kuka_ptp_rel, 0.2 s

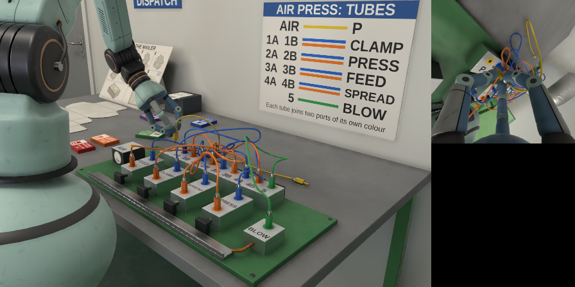R joints -28 39 106 -48 62 148, 420 56 95, 2 -68 -73, 10 -72 68, 11, tips 0 -19 147, 8 4 144, -12 4 145. Torso joints 292. Base. Camera -350 -575 406, 79 51 -34, 54 -84 0

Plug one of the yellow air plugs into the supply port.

PTP_REL {A1 -1.22, A2 1.93, A3 0.10, A4 -3.01, A5 1.12, A6 4.45}
GRIP(0.0)
